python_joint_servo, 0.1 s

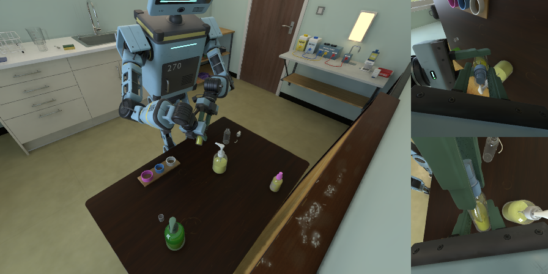R joints 64 29 -31 81 -106 99 -87, 543 -195 950, -4 51 -86, 89 41 21, 30. L joints 63 -5 -52 88 31 -70 64, 522 -171 993, 43 -62 -66, 14 77 -62, 31. Torso joints 478. Base. Camera 1074 -636 1545, -57 50 -65, 63 77 4
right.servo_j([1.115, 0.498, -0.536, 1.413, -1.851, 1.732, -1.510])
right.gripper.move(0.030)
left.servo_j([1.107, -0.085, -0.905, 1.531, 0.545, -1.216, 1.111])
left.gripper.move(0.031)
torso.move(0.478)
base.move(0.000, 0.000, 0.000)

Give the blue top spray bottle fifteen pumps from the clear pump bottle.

right.gripper.move(0.021)
left.servo_j([1.096, -0.093, -0.893, 1.532, 0.531, -1.222, 1.152])
